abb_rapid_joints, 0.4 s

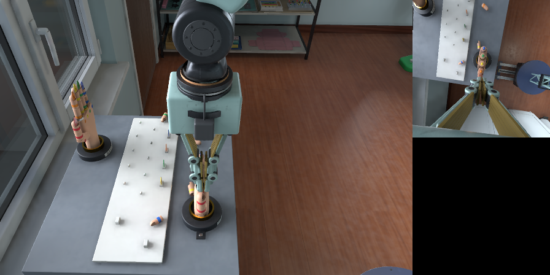R joints 4 47 111 0 21 85, 753 -49 1010, 1 0 -100, -100 -2 -1, 1. Torso joints 329. Base. Camera 741 404 1544, 1 -74 -67, -100 -2 1
MoveAbsJ [3.9,47.0,111.2,-0.2,21.5,85.0], vmax, fine, tool0;
g_MoveTo 0.7;
Set_torso [329.0];
Set_base [0.0,0.0,0.0];

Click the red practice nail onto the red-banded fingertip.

MoveAbsJ [3.8,47.3,111.1,-0.5,21.3,85.2], vmax, fine, tool0;
g_MoveTo 0.0;
Set_base [0.0,-0.1,0.0];
